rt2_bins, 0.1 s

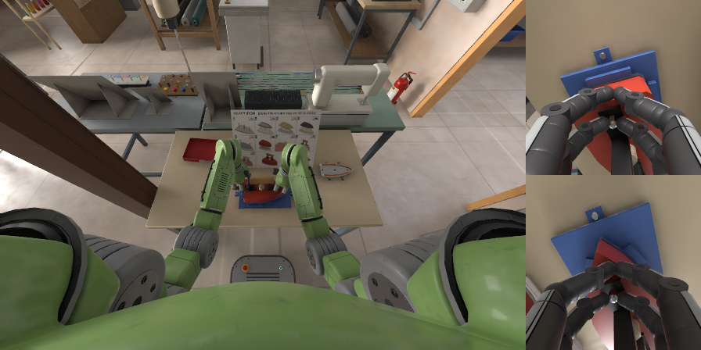R 451 -78 89, 3 11 -99, -96 30 1, 0, tips 18 -4 147, 18 8 146, -18 11 147, -18 -12 146. L 458 90 89, -3 -11 -99, 96 -29 0, 0, tips 18 6 146, 18 -7 146, -18 -11 147, -18 11 147. Base. Head 0 60. Camera 99 1 816, 50 0 -87, 0 -100 0

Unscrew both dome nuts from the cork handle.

0 132 128 128 128 127 173 254 128 128 128 128 128 128 128 128 128 128 128 128 125 128 128 130 128 173 254 128 128 128 128 128 128 128 128 128 128 128 128 128 128 128 128 128
